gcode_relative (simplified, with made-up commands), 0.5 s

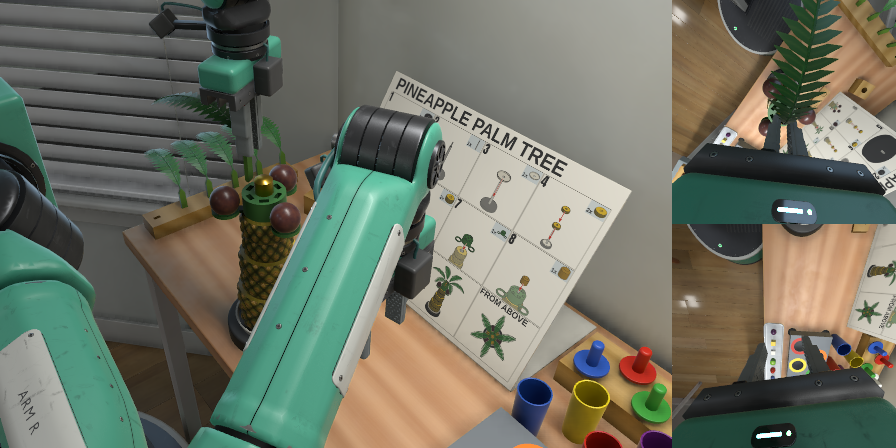R 328 -522 241, 0 0 -100, 98 18 0, 51. L 368 -242 319, 0 0 -100, 90 43 0, 10. Camera -1 -835 727, 52 60 -61, 76 -65 0

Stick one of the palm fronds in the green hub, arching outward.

T1 G91 G1 X0.1 Y0.1 Z0.0
T2 G91 G1 X-0.3 Y-0.2 Z-12.7 A-0.5 B-0.4 C-0.5 S0.4
